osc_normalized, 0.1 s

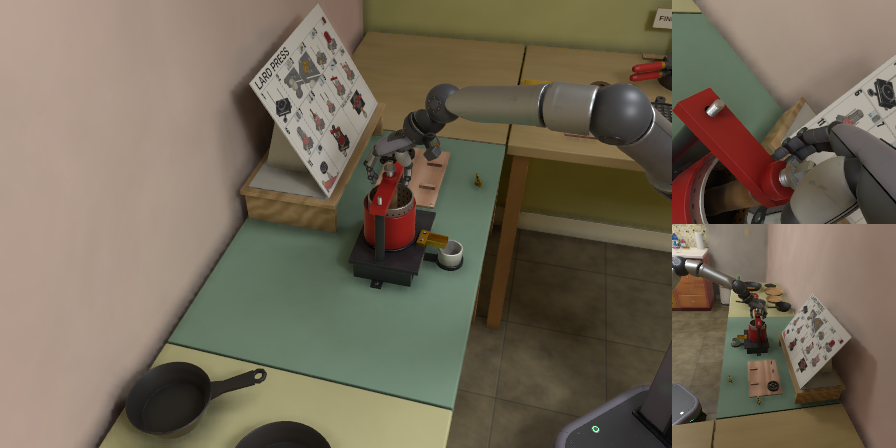R 487 -490 193, 0 0 -100, 70 -72 0, 49, tips 13 8 104, 20 70 105, 5 70 105, -8 34 52. Base. Camera 1021 376 943, -33 -69 -65, -88 46 -5

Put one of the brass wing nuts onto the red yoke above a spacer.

[-0.001, 0.002, 0.040, 0.000, 0.000, 0.000, -0.21, 0.000, 0.000, 0.000, 0.000, 0.000, 0.000, 0.000, 0.000, 0.000, 0.000, 0.000, 0.000, 0.000, 0.000, 0.000]
